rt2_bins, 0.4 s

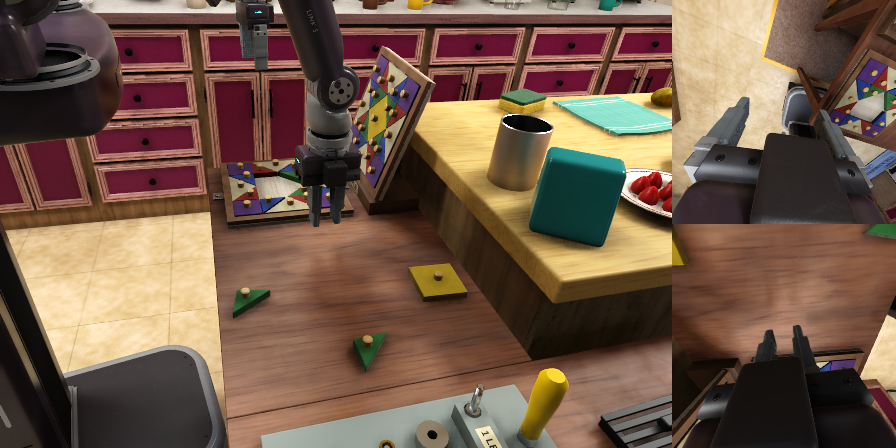R 419 -204 66, -1 0 -100, -100 9 1, 26. L 450 283 196, 1 0 -100, 0 -100 0, 94. Base. Camera 132 -820 502, 37 74 -55, 91 -42 5

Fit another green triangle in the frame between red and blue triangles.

0 115 51 128 128 128 128 184 128 128 128 128 128 128 0 128 128 128
